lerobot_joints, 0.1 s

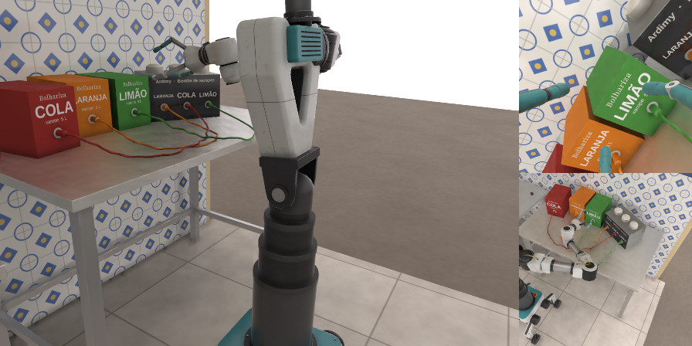R joints 103 79 -114 137 -3 -58 -84, 663 -301 1057, 97 -2 -24, -24 1 -97, 100, tips 0 -56 199, 50 29 200, -49 28 199. Torso joints 264. Base. Camera -330 768 1178, 45 -83 -33, -87 -49 4
{"j1.pos": 103.3, "j2.pos": 79.1, "j3.pos": -113.7, "j4.pos": 136.6, "j5.pos": -3.1, "j6.pos": -58.2, "j7.pos": -83.8, "grip.pos": 57, "thumb_x.pos": 0.0, "thumb_y.pos": -55.9, "thumb_z.pos": 199.3, "index_x.pos": 49.7, "index_y.pos": 28.7, "index_z.pos": 199.6, "middle_x.pos": -49.0, "middle_y.pos": 28.2, "middle_z.pos": 199.4, "t1.pos": 263.7, "forward.pos": 0.0, "left.pos": 0.0, "turn_left.pos": 0.0}

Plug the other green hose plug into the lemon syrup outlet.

{"j1.pos": 103.9, "j2.pos": 79.6, "j3.pos": -113.1, "j4.pos": 137.7, "j5.pos": -1.7, "j6.pos": -58.8, "j7.pos": -84.8, "grip.pos": 63, "thumb_x.pos": 0.0, "thumb_y.pos": -61.5, "thumb_z.pos": 199.4, "index_x.pos": 53.4, "index_y.pos": 30.8, "index_z.pos": 199.5, "middle_x.pos": -52.7, "middle_y.pos": 30.6, "middle_z.pos": 199.4, "t1.pos": 263.6, "forward.pos": -0.1, "left.pos": -0.1, "turn_left.pos": 0.0}
